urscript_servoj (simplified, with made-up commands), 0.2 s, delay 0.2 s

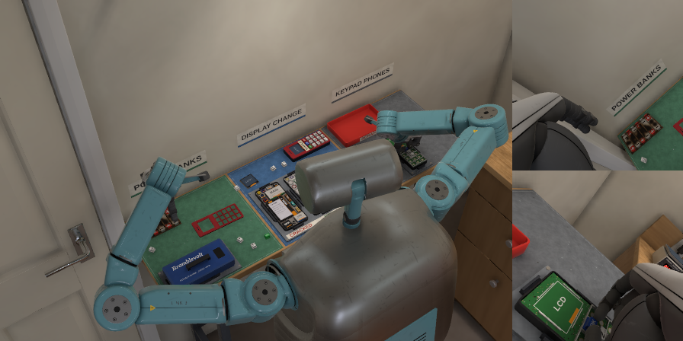R joints 111 76 -123 113 53 -95 132, 413 -508 21, 2 -5 -100, -2 -100 5, 2, tips 18 34 106, 18 58 108, 7 44 63. L joints 121 69 -67 123 91 -101 52, 413 299 324, 0 0 -100, -100 0 0, 96, tips 15 12 123, 21 -106 124, 4 -106 125. Torso joints 284. Base. Camera -590 612 1551, 58 -33 -74, -53 -84 -4
right: servoj([1.9380, 1.3228, -2.1468, 1.9669, 0.9317, -1.6634, 2.3122])
right: rq_move(249)
right: set_thumb([0.018, 0.034, 0.106])
right: set_index([0.018, 0.058, 0.108])
right: set_middle([0.007, 0.044, 0.063])
left: servoj([2.1074, 1.2112, -1.1667, 2.1424, 1.5852, -1.7577, 0.9149])
left: rq_move(0)
left: set_thumb([0.015, 0.012, 0.123])
left: set_index([0.021, -0.106, 0.124])
left: set_middle([0.004, -0.106, 0.125])
set_torso([0.284])
set_base([0.000, 0.000, 0.0000])

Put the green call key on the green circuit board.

right: servoj([1.9418, 1.3249, -2.1439, 1.9693, 0.9333, -1.6688, 2.3085])
right: rq_move(241)
right: set_thumb([0.018, 0.032, 0.106])
right: set_index([0.018, 0.061, 0.108])
right: set_middle([0.007, 0.044, 0.070])
set_base([0.000, 0.000, 0.0001])
